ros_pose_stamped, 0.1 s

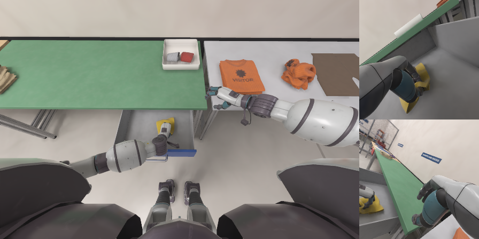R 515 -185 945, 32 35 -88, 59 65 47, 50, tips 21 23 153, 29 93 154, 5 93 154. L 447 87 649, 21 0 -98, -98 1 -21, 5, tips 21 -48 150, 29 -72 152, 6 -74 152. Base. Head 0 63. Camera 110 0 1514, 46 0 -89, 0 -100 0
right_pose: {position: {x: 0.5150, y: -0.1846, z: 0.9445}, orientation: {x: 0.351, y: 0.904, z: 0.227, w: 0.087}}
right_gripper: {position: 0.0497}
right_thumb: {thumb_x: 0.0214, thumb_y: 0.0229, thumb_z: 0.1529}
right_index: {index_x: 0.0295, index_y: 0.0931, index_z: 0.1543}
right_middle: {middle_x: 0.0054, middle_y: 0.0929, middle_z: 0.1544}
left_pose: {position: {x: 0.4473, y: 0.0869, z: 0.6487}, orientation: {x: -0.701, y: 0.706, z: -0.074, w: 0.072}}
left_gripper: {position: 0.0054}
left_thumb: {thumb_x: 0.0212, thumb_y: -0.0476, thumb_z: 0.1503}
left_index: {index_x: 0.0289, index_y: -0.0724, index_z: 0.1524}
left_middle: {middle_x: 0.0056, middle_y: -0.0744, middle_z: 0.1521}
base: {forward: 0.0000, left: 0.0000, turn_left: 0.000}
head: {pan: 0.001, tilt: 1.099}

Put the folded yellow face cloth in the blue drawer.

right_pose: {position: {x: 0.5153, y: -0.1846, z: 0.9442}, orientation: {x: 0.351, y: 0.904, z: 0.227, w: 0.087}}
right_gripper: {position: 0.0499}
right_thumb: {thumb_x: 0.0215, thumb_y: 0.0227, thumb_z: 0.1529}
right_middle: {middle_x: 0.0055, middle_y: 0.0930, middle_z: 0.1543}
left_pose: {position: {x: 0.4503, y: 0.0869, z: 0.6478}, orientation: {x: -0.701, y: 0.706, z: -0.074, w: 0.071}}
left_gripper: {position: 0.0000}
left_thumb: {thumb_x: 0.0249, thumb_y: -0.0702, thumb_z: 0.1411}
left_index: {index_x: 0.0291, index_y: -0.0564, index_z: 0.1464}
left_middle: {middle_x: 0.0066, middle_y: -0.0666, middle_z: 0.1501}
base: {forward: 0.0001, left: 0.0000, turn_left: 0.000}
